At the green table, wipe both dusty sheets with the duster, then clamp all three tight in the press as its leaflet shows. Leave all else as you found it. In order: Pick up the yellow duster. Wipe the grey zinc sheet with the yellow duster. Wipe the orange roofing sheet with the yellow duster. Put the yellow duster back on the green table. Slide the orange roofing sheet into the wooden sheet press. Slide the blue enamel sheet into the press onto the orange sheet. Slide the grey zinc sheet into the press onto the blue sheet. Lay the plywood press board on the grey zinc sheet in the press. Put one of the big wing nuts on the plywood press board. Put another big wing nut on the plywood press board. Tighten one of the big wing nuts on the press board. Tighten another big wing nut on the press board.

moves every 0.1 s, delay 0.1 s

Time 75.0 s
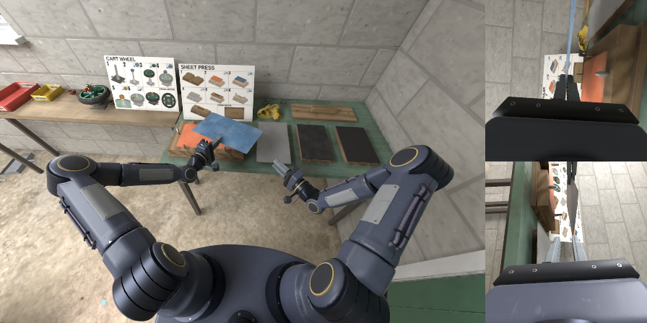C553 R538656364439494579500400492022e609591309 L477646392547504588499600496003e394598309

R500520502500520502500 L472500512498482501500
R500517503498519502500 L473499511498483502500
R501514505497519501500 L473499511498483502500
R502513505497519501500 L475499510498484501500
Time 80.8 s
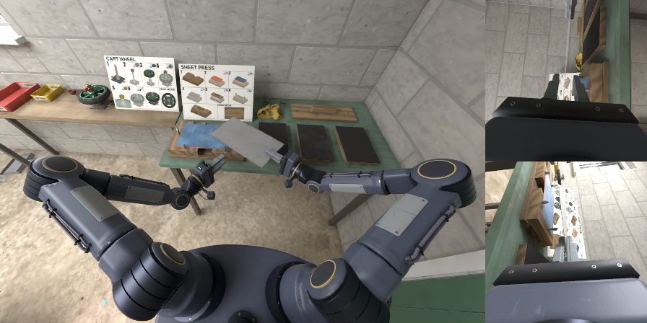C553 R530645371423500564500400500003e618589299 L485645361564500577499600500026e391593303

hold
L500500499
hold
L500500499
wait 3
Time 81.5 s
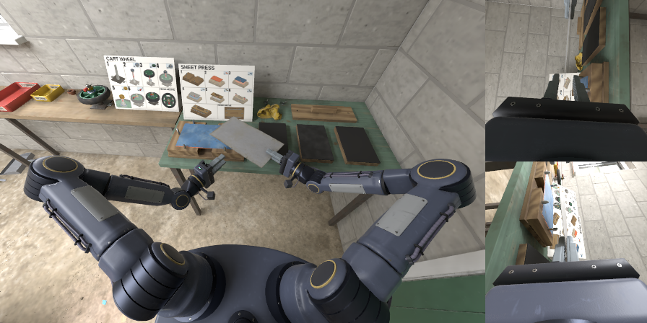C553 R530645371423500564500400500003e618590299 L485646361564500577499600501026e390593304

L509499511500500499500
L519498523
L526498530
L526498530
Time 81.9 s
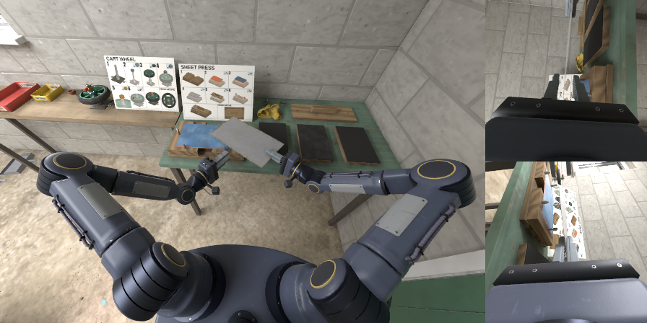C553 R530645371423500564500400500003e618590299 L490645368564499577500600501026e393595308

L522498525
L516499518500500500474
L508499509
L503499503
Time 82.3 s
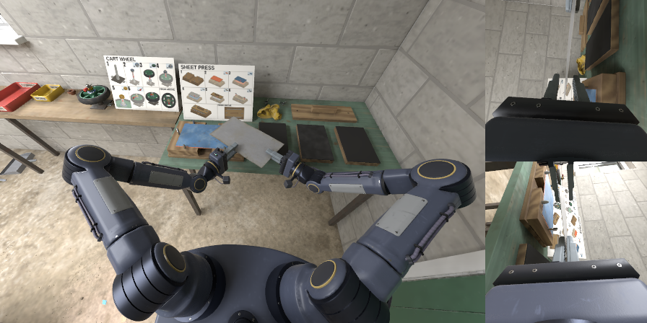C553 R530645371423500564500400500003e618590299 L498645378564499577500600501026e400597316

hold
hold
hold
hold
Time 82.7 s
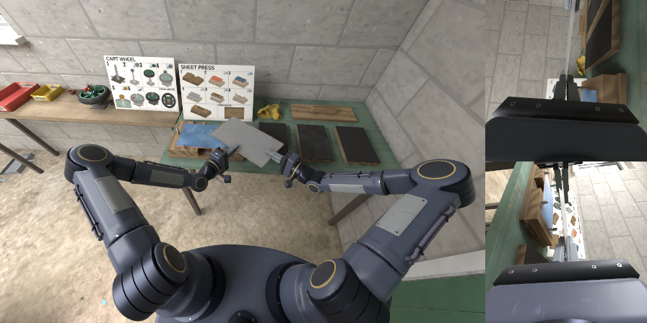C553 R530645371423500564500400500003e618590299 L498645378564500577500600500003e401597317

hold
hold
R500499498500500500519
R501499498
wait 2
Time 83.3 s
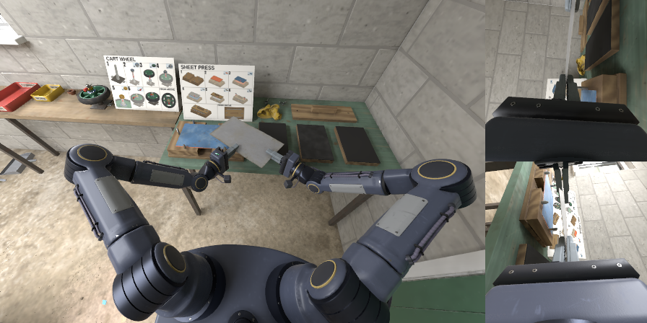C553 R530645371423500564500400500005e618590299 L498645378564500577500600500003e401597317

L500499499
R502499497 L498499501
R510500490 L488499509
R518500483 L476499518500499500500
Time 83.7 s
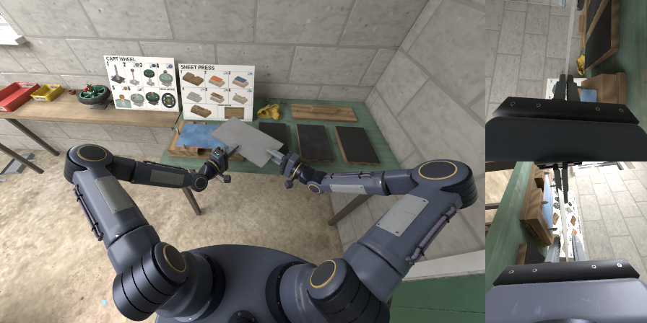C553 R530645370423500564500400500022e618589299 L498645379564500577500600500003e401597316

R521499482 L464498525499494500500
R517499485 L458498527499488500500
R509499492 L460499524498485500500
L464500520498483501500
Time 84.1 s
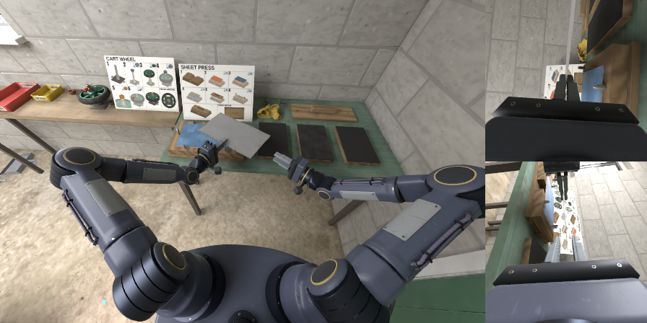C553 R538645364423500564500400500022e622587293 L483645389555502584499600498003e397595312

L469499515498482501500
L472499512498482501500
L471499512498482501500
L471499512498482501500
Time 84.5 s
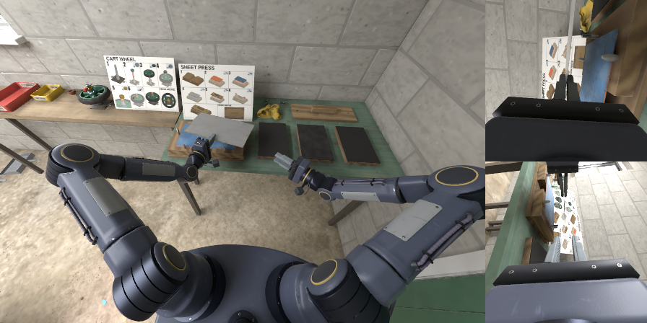C553 R538645364423500564500400500022e622586292 L469646396531507595499600493003e398591312

L472499511498483501500
L474499509498484501500
L484498505499490500500
hold
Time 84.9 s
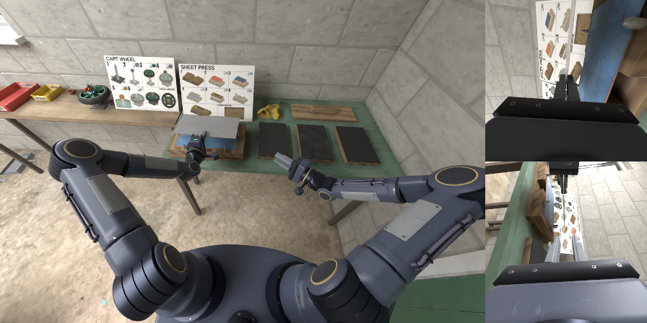C553 R538645364423500564500400500022e622586292 L458646400508510599499599490003e401589313

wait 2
L500499499
hold
L500505499
L501516499
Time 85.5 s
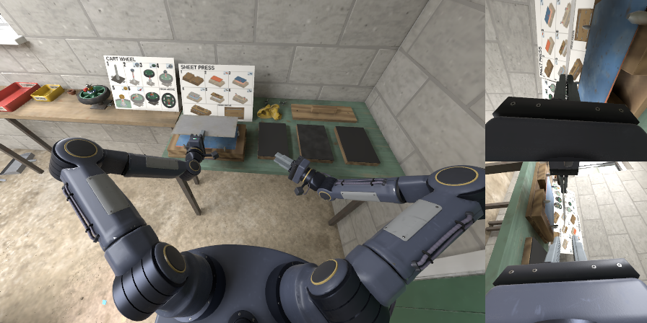C553 R538645364423500564500400500022e622586292 L458646401507511599500599489003e402588314

L501526499
L500529499
L500524499
L499518499
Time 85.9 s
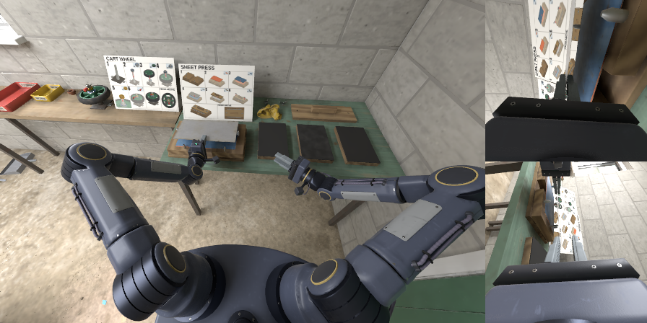C553 R538645364423500564500400500022e622586292 L458655401507510599500599490003e402597317

L500510499
L500504499500501500500
hold
hold
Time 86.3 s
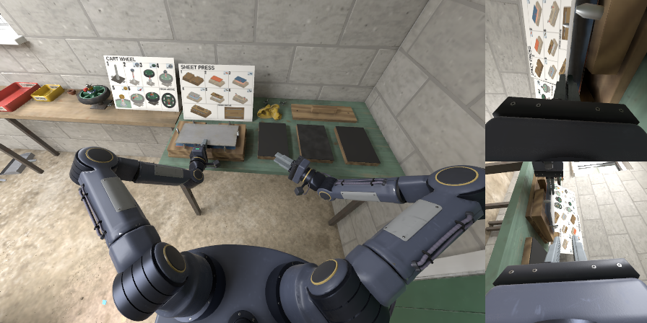C553 R538645364423500564500400500022e622586292 L458661401508511599500599489003e402601318

hold
R502502502494505498540 L500498498501500500510
R505504504488509497540
R507504504486512496540
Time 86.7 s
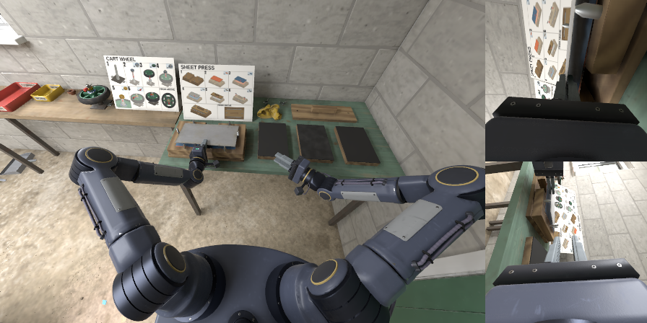C553 R539646364425502566500400503022e622585292 L458661400508510599499599490003e401601318

R509505504486512496540
R512505503485512496540 L500499499
R514505502486512497531 L500500497
R516505501486513498500 L499499488
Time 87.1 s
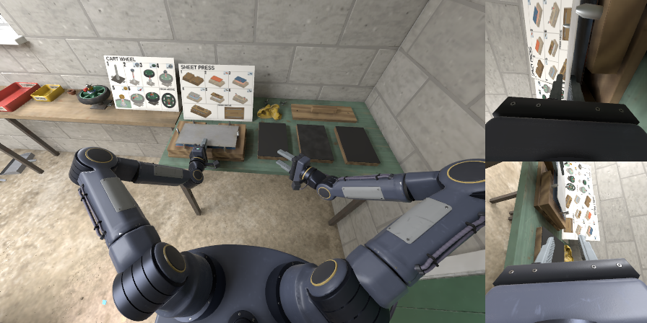C553 R542648366437521575496403524053e619577289 L458661400508510599499600490013e401601318

R518505500486513498500 L498499478
R520504499486513498500 L497499472
R521504498486513499500 L498499472499500499500
R522503498487513499500 L498498478496499493500
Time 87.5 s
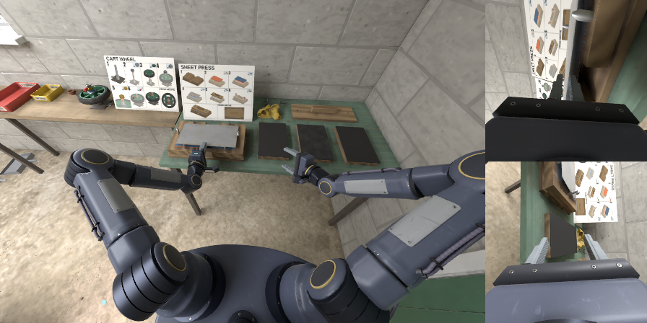C553 R550650367452538579500410543070e613566287 L457661393508510599499600490013e399601316

R524503498487514500500 L498496486493498488500
R526503497487514500500 L498495491491498485500
R528503495487514501500 L499494492491498484531
R530502494487514501500 L498495492490499484500
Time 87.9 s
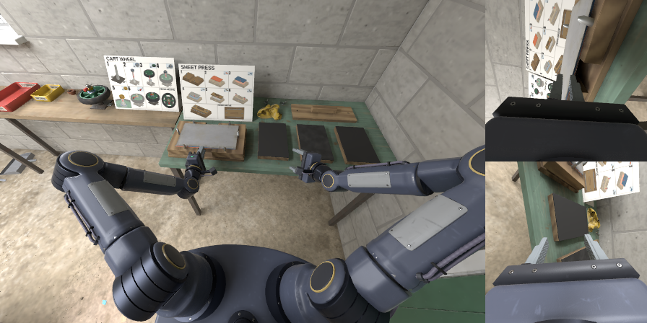C553 R560652366468553578510420559070e607558283 L457660387508517598514597482013e396598311

R530502494488514502500 L498494493490500484500
R531501493488514502500 L498493495490500484500
R534501491488515503500 L498493496490500484500
R536501490489515504500 L498493497490500485500
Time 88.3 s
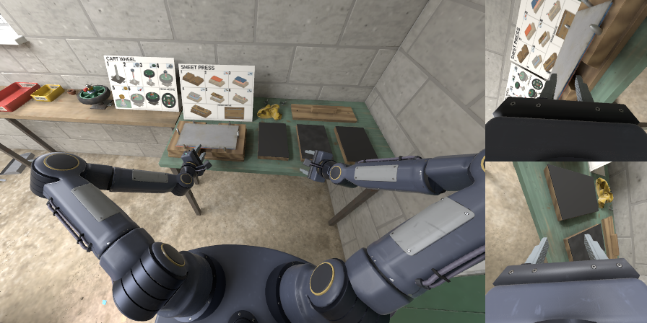C553 R572653364481567572525432569070e603551279 L456657384512529595536588468043e392592305

R538501489489515505500 L497492498489499485500
R540501488489514505500 L497492499489498486500
R542500487489514506500 L497492500488498486500
R544499485490514508500 L497493501488498486500
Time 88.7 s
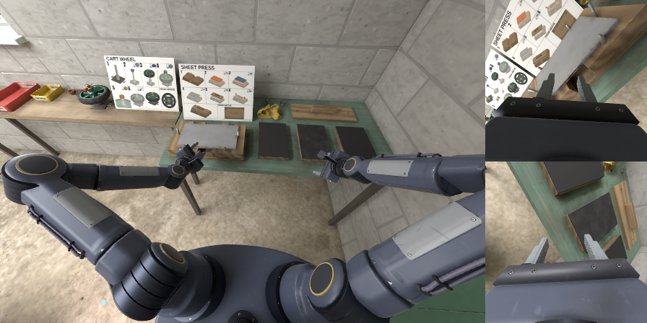C553 R588654360491577564544446572070e601548274 L455655383518540590554572457044e390585298

R547498484491513510500 L497492502488497486500
R548497482491511512500 L498493502488496487500
R549497481492510514500 L498493503488495487500
R546496480494507515500 L498494502488495488500
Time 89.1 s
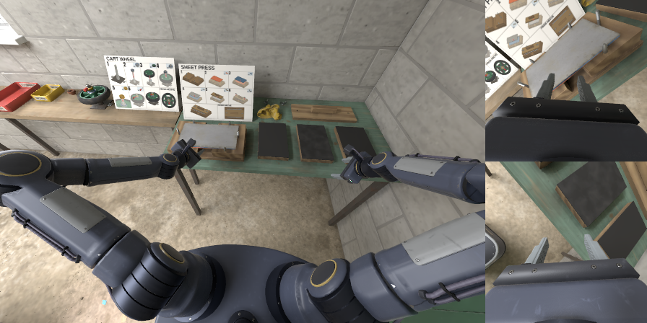C553 R607653354490584554564464568070e606549267 L453652385524551583569551449044e392576294

R545494479495504517500 L498494502487494488500
R540493479497500518500e525519486 L498495502487493488500
R532493481499497518500e525522488 L499496502488492489500
R524492482501495518500 L498496501488490489500
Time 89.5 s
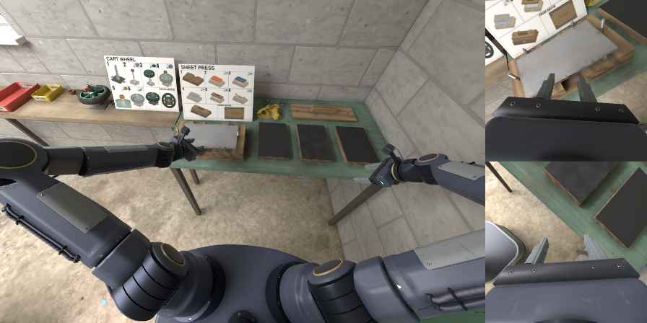C553 R625651346474584548574485566070e615554261 L453650386527561575581528448044e398567294

R515492484502493516500 L499496500489490490500
R507495490502494510500 L499497499489489490500
R501498496 L499497499490489491500
R499499499 L499497499494493495500
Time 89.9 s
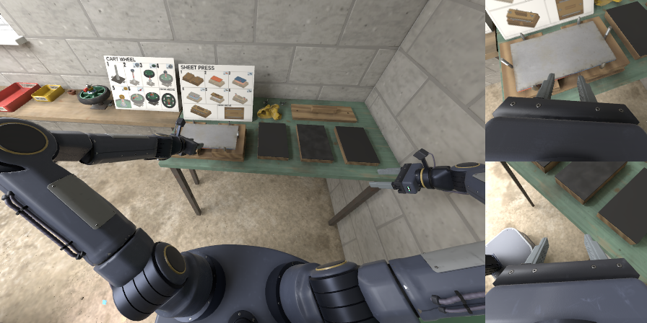C553 R632648340453575547570499571070e622563258 L452649386527568568590507458044e409556295

L498498499498497498500
L498501498
hold
hold
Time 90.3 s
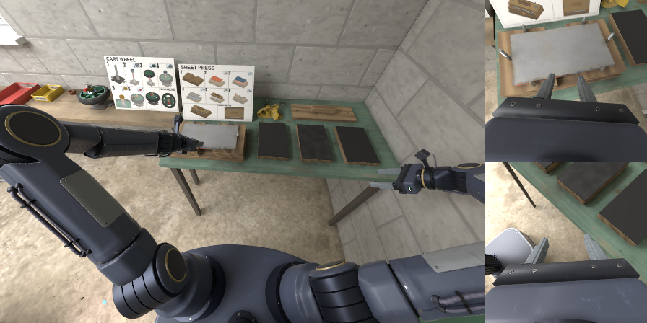C553 R632648340452575547570500572070e622563258 L452648386526570566593500464044e416552295

hold
B502495505
B506488513
B511479523
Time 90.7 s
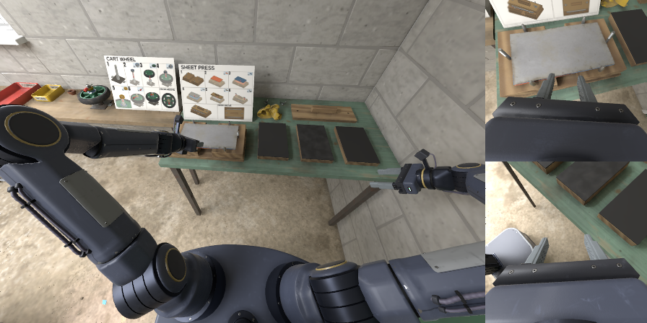C553 R633648340453575547570499572070e623563258 L452648386526570566593500464044e416552296

B517470532
B521462541
B525455548
B528449555
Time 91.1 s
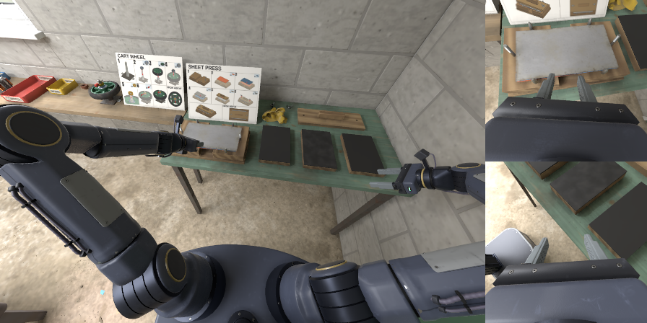C553 R633648340453575547570499572070e623563258 L452648386526570566593500463044e416552296

B531445560
B534441565
B536439568
B536438569
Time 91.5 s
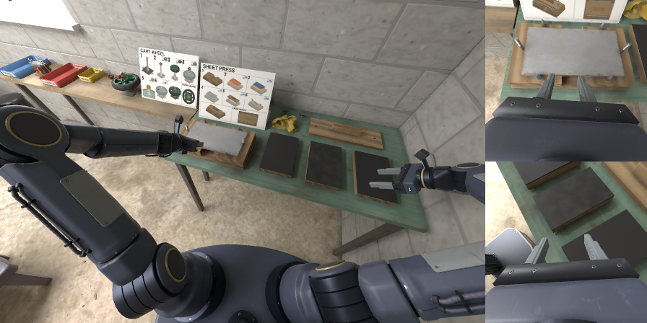C553 R632648340452575547570500572070e623563258 L452648386526570566593500463044e416552296

B535439567
B535439566
B533442563
B529448557
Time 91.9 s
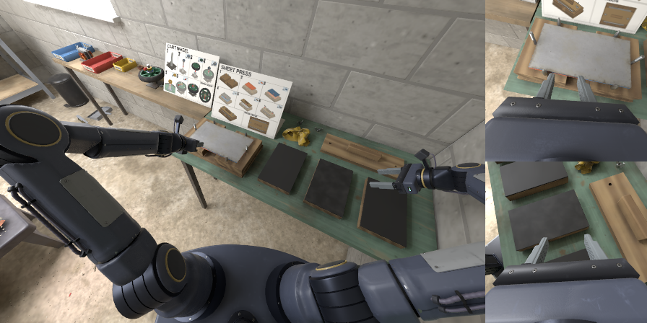C553 R632648340452575547570500572070e623563258 L452648386526570566593500464044e416552296

R497497498500500500500 B527453553
B524458546
B519465538
B514473528
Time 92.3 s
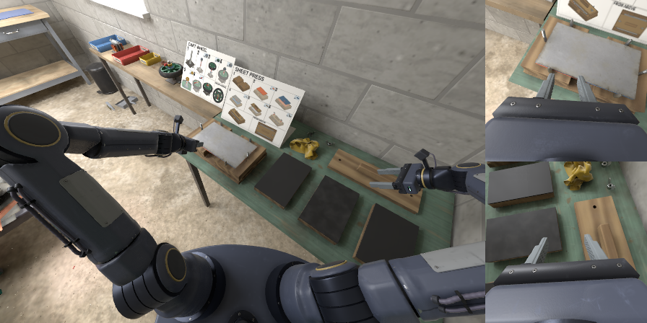C553 R632648340452575546570500572070e622563258 L452648386526570566593500464044e415552295

L498499498500500500500 B509483518
R498498499 B504492509
hold
hold
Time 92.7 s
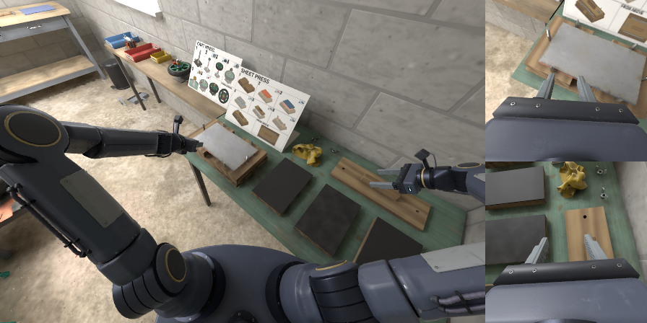C553 R632649340452575546570500572070e622563257 L451648386526571566593500464044e415552295

hold
hold
R515502501
R531504502
